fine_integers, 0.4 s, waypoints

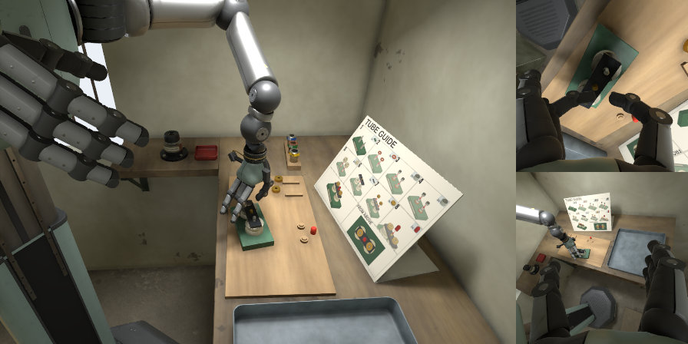R 440 -47 572, 35 71 -61, 82 -55 -17, 126, tips 0 -75 145, 23 74 147, 0 74 147, -23 74 147. L 351 405 102, 0 -1 -100, 31 95 -1, 18, tips 0 19 129, 23 -90 139, 0 -17 131, -23 -90 139. Base. Camera 707 -227 695, -40 73 -56, 87 49 3
43969,-4677,57155,-21723,-10437,-9376,12610,0,-7530,14509,2303,7364,14673,0,7364,14674,-2303,7364,14674,35134,40501,10184,-4937,-31013,96,1776,0,1887,12910,2303,-9033,13867,0,-1659,13067,-2303,-9000,13854,0,0,0

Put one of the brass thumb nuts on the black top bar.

43918,-4592,57177,-21725,-10441,-9387,12610,0,-7529,14510,2303,7360,14675,0,7360,14675,-2303,7360,14675,33763,56155,10370,-7332,-30584,79,3903,0,2907,12872,2303,-10222,12934,0,-2709,13067,-2303,-10226,12922,-7,-10,-1
